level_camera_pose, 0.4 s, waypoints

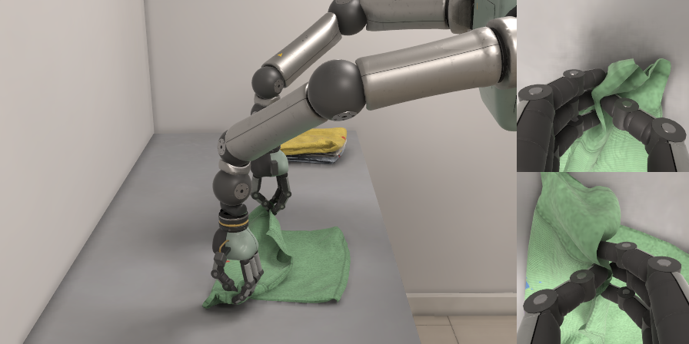R 11 677 1660, 2 100 1, 97 -2 25, 0, tips 0 -4 142, 23 2 144, 0 13 148, -23 2 144. L -66 728 1323, 0 100 1, -93 0 37, 1, tips 0 7 142, 23 -7 145, 0 -12 147, -23 -7 145. Base. Camera 763, -1 33 94, 100 3 0
R503669665502600501597498525000t500500500i500500500m500500500r500500500 L484682581500600501407500537001t500500500i500500500m500500500r500500500 B500500500

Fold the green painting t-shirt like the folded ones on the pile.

R500665666502600500599498512000t500506497m500489496r500499500 L484675581500600501404500529000t500493497i500501500m500507498r500502499
